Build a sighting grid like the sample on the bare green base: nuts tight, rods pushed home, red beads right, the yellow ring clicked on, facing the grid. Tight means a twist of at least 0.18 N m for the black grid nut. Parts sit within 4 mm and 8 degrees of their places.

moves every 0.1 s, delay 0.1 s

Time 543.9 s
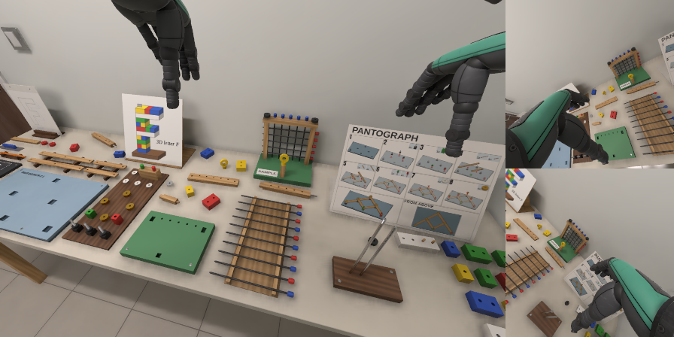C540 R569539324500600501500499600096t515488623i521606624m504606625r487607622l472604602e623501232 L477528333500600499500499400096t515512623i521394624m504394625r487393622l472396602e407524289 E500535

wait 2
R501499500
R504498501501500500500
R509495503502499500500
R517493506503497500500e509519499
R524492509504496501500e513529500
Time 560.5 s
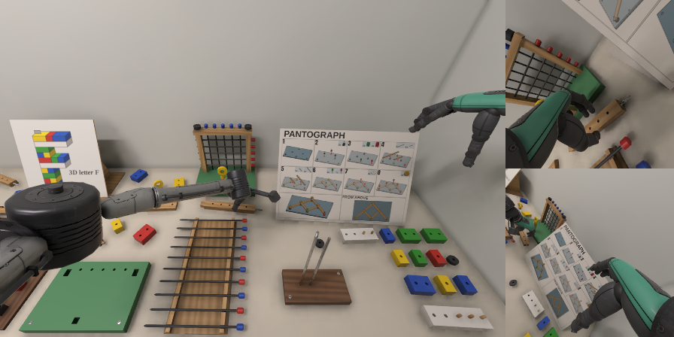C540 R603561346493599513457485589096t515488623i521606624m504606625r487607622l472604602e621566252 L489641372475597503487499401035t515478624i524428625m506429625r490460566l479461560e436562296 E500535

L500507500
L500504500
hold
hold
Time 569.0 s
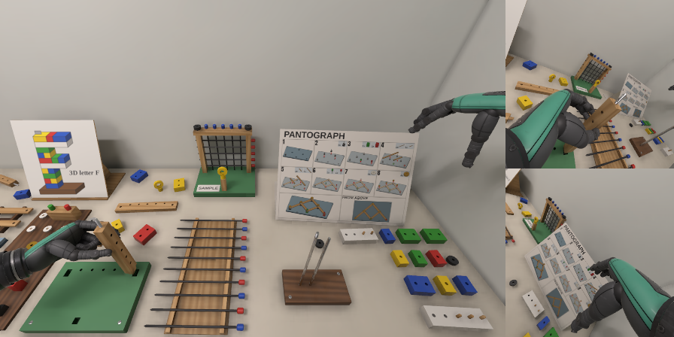C540 R603561346493599513457485589096t515488623i521606624m504606625r487607622l472604602e621566252 L423609315595530500500500400022t515473625i524436626m506436626r489457556l478458551e388575211 E500535

L501502499500501499500
L501501500
L500501500
hold
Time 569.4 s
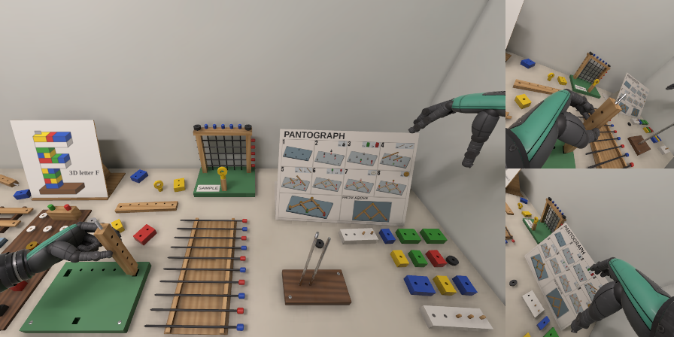C540 R603561346493599513457485589096t515488623i521606624m504606625r487607622l472604602e621566252 L423610315596529499499500400022t515473625i524436626m506436626r489457556l478458551e388576212 E500535

Lt500491498i499504499
L500500500
hold
hold
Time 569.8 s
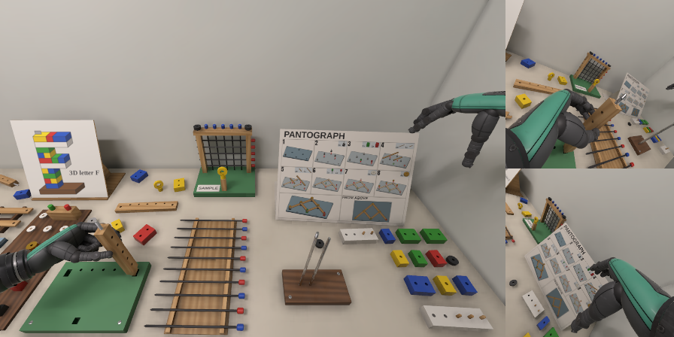C540 R603561346493599513457485589096t515488623i521606624m504606625r487607622l472604602e621566252 L423610315596529499499500400022t515473625i524436626m506436626r489457556l478458551e388576212 E500535

hold
L500500499
hold
L501501499
L501501500
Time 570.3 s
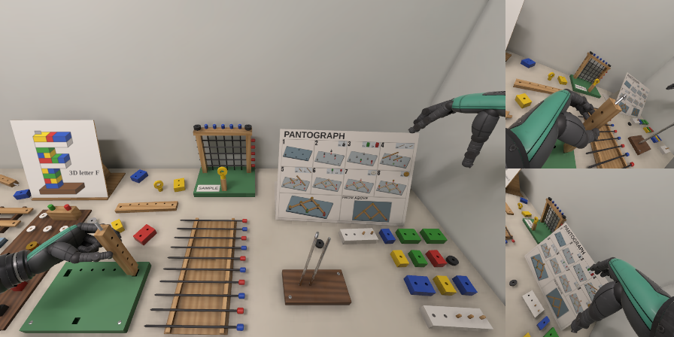C540 R603561346493599513457485589096t515488623i521606624m504606625r487607622l472604602e621566252 L423611315596529499499500400022t515473625i524436626m506436626r489457556l478458551e388576212 E500535

L501502500
L500502500
L500502500
L500502500
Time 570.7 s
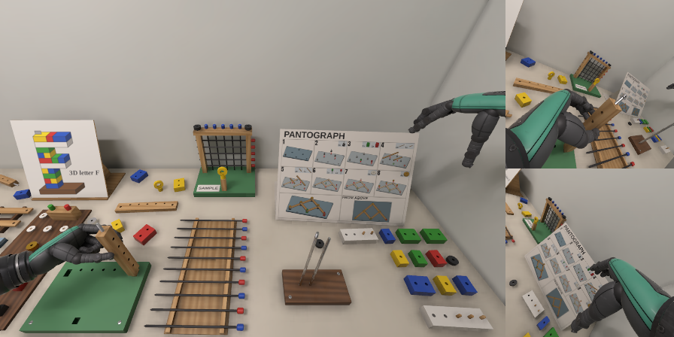C540 R603561346493599513457485589096t515488623i521606624m504606625r487607622l472604602e621566252 L423612315596529499499500400022t515473625i524436626m506436626r489457556l478458551e389576212 E500535

L500502500
L500502500
hold
hold
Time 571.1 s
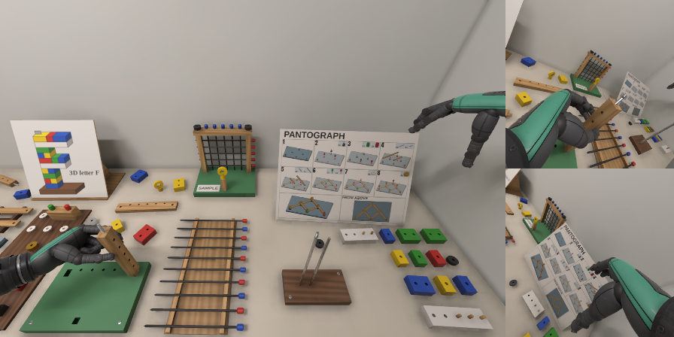C540 R603561346493599513457485589096t515488623i521606624m504606625r487607622l472604602e621566252 L423613315596529499499500400022t515473625i524436626m506436626r489457556l478458551e389577212 E500535

hold
L500503500
L500506500
L500506500
L500505500
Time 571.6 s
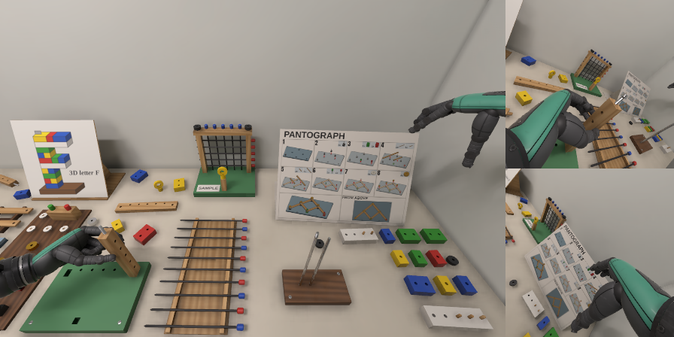C540 R603561346493599513457485589096t515488623i521606624m504606625r487607622l472604602e621566252 L423614315596529499499500400022t515473625i524436626m506436626r489457556l478458551e389577212 E500535

L500503500
hold
L500501499
hold
hold
L500501500
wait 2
L499501499t500493498i500503499m499503499
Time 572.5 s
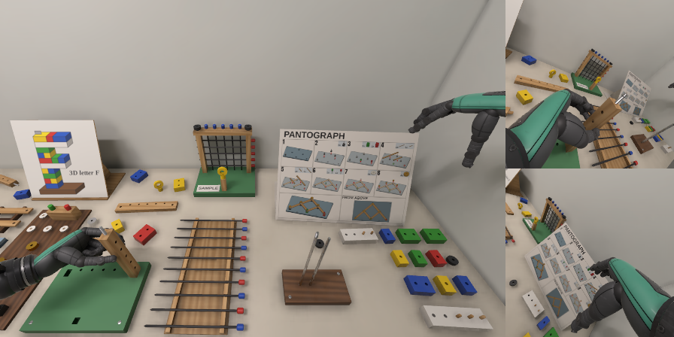C540 R603561346493599513457485589096t515488623i521606624m504606625r487607622l472604602e621566252 L423615315596529499499500400022t515473625i524436626m507436626r489457556l478458551e390578213 E500535

L498501499t500498500i500501500m500501500
Lt500501500i500499500m500499500
L497500500t500502500
L488496500t500502500i500498500m500498500
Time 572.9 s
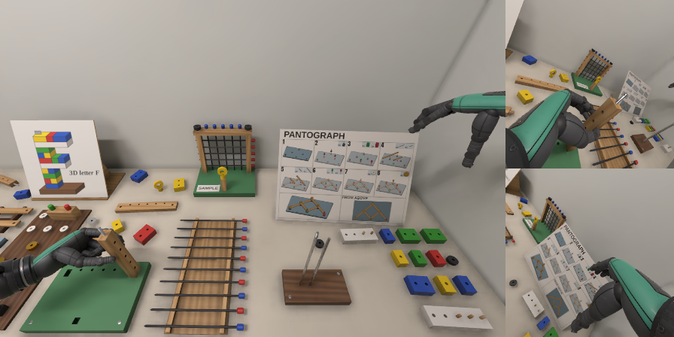C540 R603561346493599513457485589096t515488623i521606624m504606625r487607622l472604602e621566252 L423615315596529499499500400024t515474625i524435626m506435626r489457556l478458551e390578213 E500535

L478494501500500501500t500502500i500497500m500497500
L473498505500500507500t500505500i500494500m500494500r500501501l500501501
L474504508500499514500t500508500i500491500m500491500r500500503e487484509
L478508510499499518500t500506500r500502506l501502505
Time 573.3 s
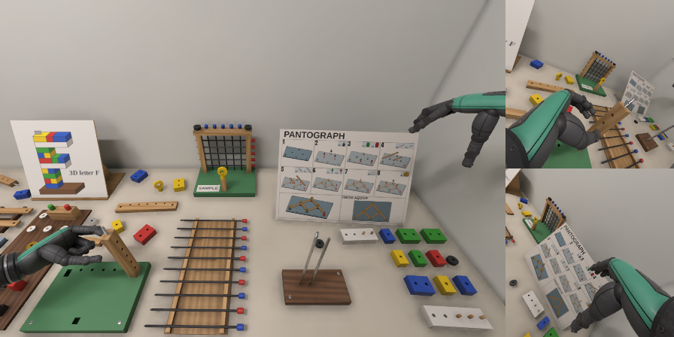C540 R603561346493599513457485589096t515488623i521606624m504606625r487607622l472604602e621566252 L414615316594535499499500400032t515478625i524430626m506430626r490457557l478458551e388577214 E500535

L481511511499499520500m500496499r500501504l501501503
L483512511499499520500r501503504l501501506
L483512511499499521500r501502504
L484512511499499521500l501501504
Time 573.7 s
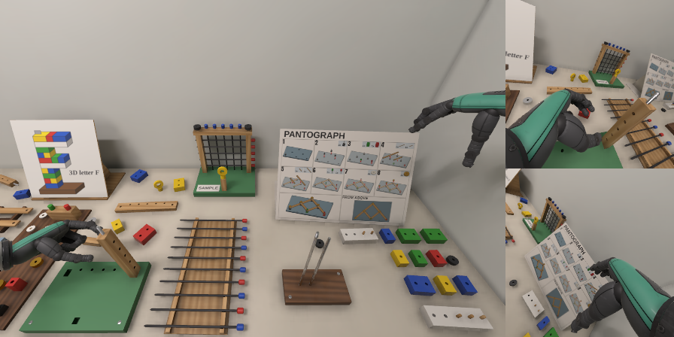C540 R603561346493599513457485589096t515488623i521606624m504606625r487607622l472604602e621566252 L406620320581559500501498400043t515482625i524424626m506425625r490460562l478460556e383569218 E500535

L484512511499499520500r500500502l500500502
L484512511499498519500r499499501l500500501e490478510
L485511511500498519500r499499501l500500501
L488509509500499517500
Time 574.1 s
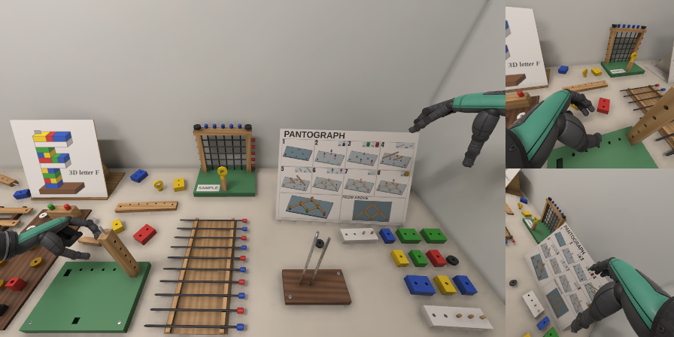C540 R603561346493599513457485589096t515488623i521606624m504606625r487607622l472604602e621566252 L398626325561579500503497400043t515482625i524424626m506425625r490460565l478461559e379562222 E500535

L491507507500499512500r500500501
L494504503500500507500
L497501501500500503500
hold
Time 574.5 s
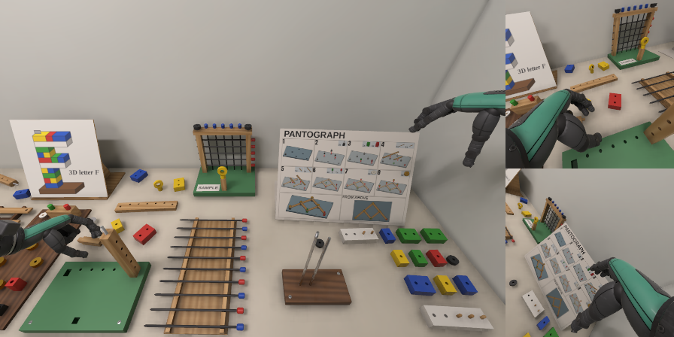C540 R603561346493599513457485589096t515488623i521606624m504606625r487607622l472604602e621566252 L394629327549587500504498400043t515482625i524424626m506425625r490460566l479461560e377556225 E500535

hold
hold
hold
hold
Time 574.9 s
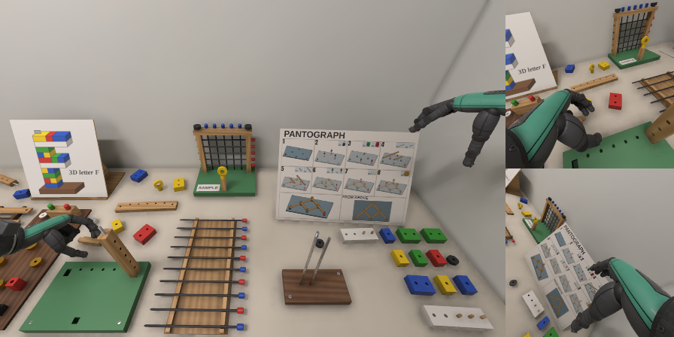C540 R603561346493599513457485589096t515488623i521606624m504606625r487607622l472604602e621566252 L394629327549587500504498400043t515482625i524424626m506425625r490460566l479461560e377556225 E500535

B499502499
B499506498
B498510497
B497514496
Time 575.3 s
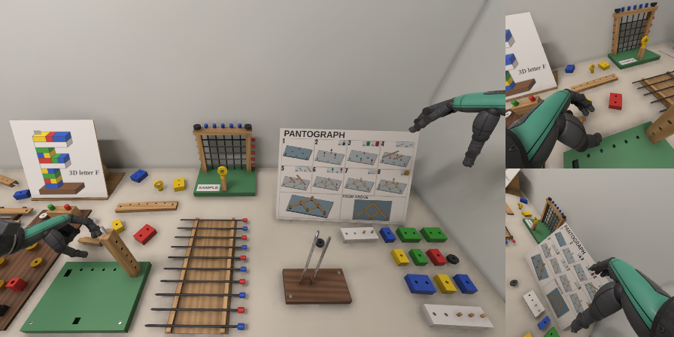C540 R603561346493599513457485589096t515488623i521606624m504606625r487607622l472604602e621566252 L394629327548588500504498400043t515482625i524424626m506425625r490460566l479461560e377556225 E500535

B496517494
B495520493
B494523492
B493527491
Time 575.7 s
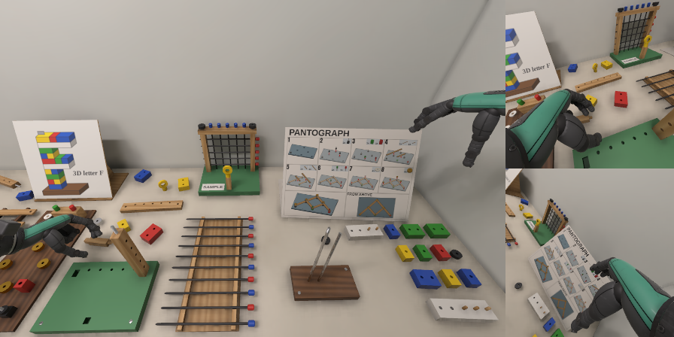C540 R603561346493599513457485589096t515488623i521606624m504606625r487607622l472604602e622566252 L394629327549587500504498400043t515482625i524424626m506425625r490460566l479461560e378556225 E500535

B493530489
B493534488
B492537487
B491539487
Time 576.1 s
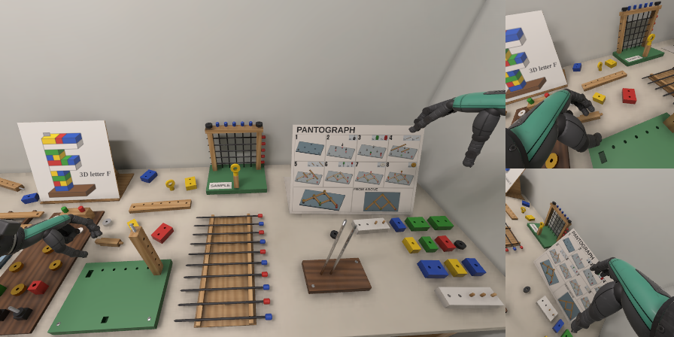C540 R603561346493599513457485589096t515488623i521606624m504606625r487607622l472604602e623566253 L394629327548587500504498400043t515482625i524424626m506425625r490460566l479461560e379556225 E500535

B490541486
B490544485
B489547483
B489549483
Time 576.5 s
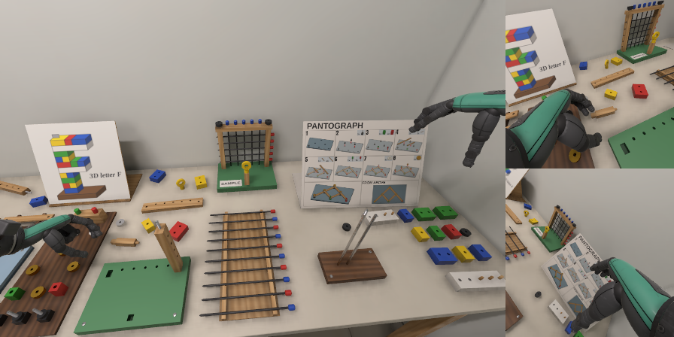C540 R603561346493599513457485589096t515488623i521606624m504606625r487607622l472604602e623566253 L394629327548587500504498400043t515482625i524424626m506425625r490460566l479461560e379556225 E500535

L499501500 B488551482
B488553482
B488555481
B488556481
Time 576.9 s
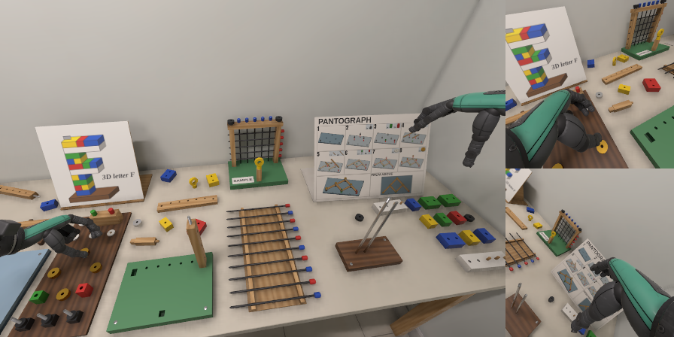C540 R603561346493599513457485589096t515488623i521606624m504606625r487607622l472604602e624566253 L394629327549587500504498400043t515482625i524424626m506425625r490460566l479461560e380556225 E500535

B487557480
B487558480
B487558480
B487559480
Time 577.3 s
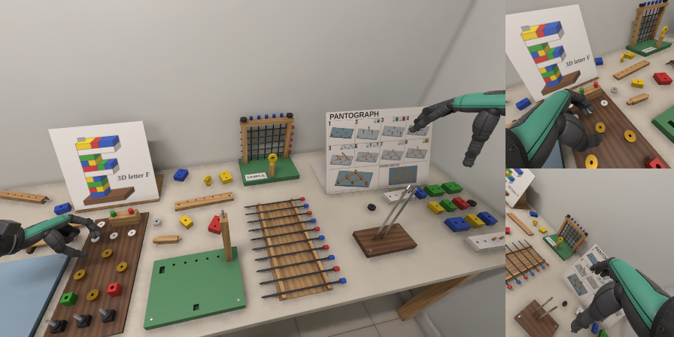C540 R603561346493599513457485589096t515488623i521606624m504606625r487607622l472604602e624566253 L394629327549587500504498400043t515482625i524424626m506425625r490460566l479461560e380556225 E500535

B487559479
B487560479
B487559480
B486559480
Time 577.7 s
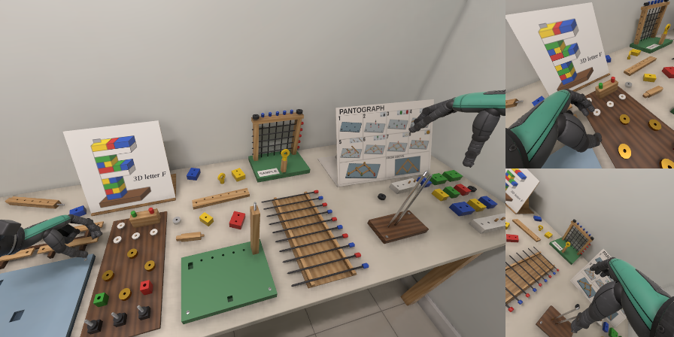C540 R603561346493599513457485589096t515488623i521606624m504606625r487607622l472604602e624566253 L394629327549587500504498400043t515482625i524424626m506425625r490460566l479461560e380556225 E500535

B487558480
B487558480
B487557481
B487555481
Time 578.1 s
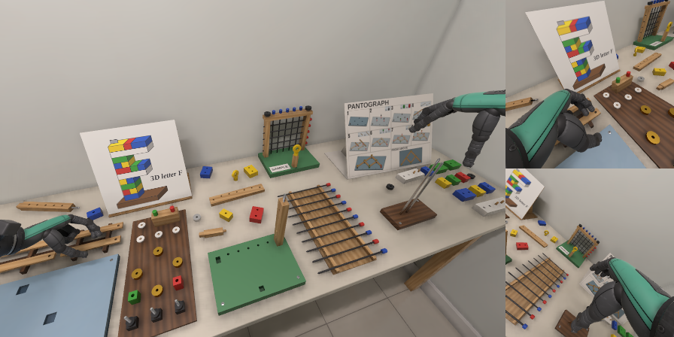C540 R603561346493599513457485589096t515488623i521606624m504606625r487607622l472604602e624566254 L394629327549587500504498400043t515482625i524424626m506425625r490460566l479461560e380556225 E500535

B488553481
B489552482
B489550483
B489548483
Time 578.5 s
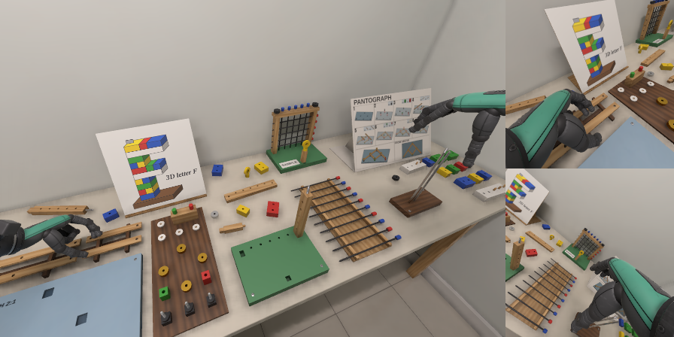C540 R603561346493599513457485589096t515488623i521606624m504606625r487607622l472604602e624566253 L394629327549587500504498400043t515482625i524424626m506425625r490460566l479461560e380556225 E500535

B489546484
B490544485
B491541486
B491538487
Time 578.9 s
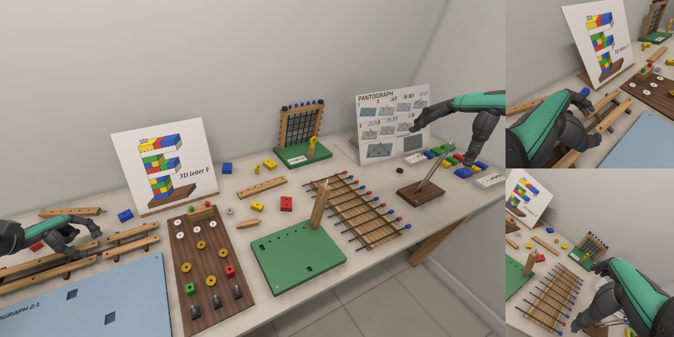C540 R603561346494599513457485589096t515488623i521606624m504606625r487607622l472604602e623566253 L394629327549587500504498400043t515482625i524424626m506425625r490460566l479461560e379556226 E500535

B492535488
B493531489
B494528490
B494525491
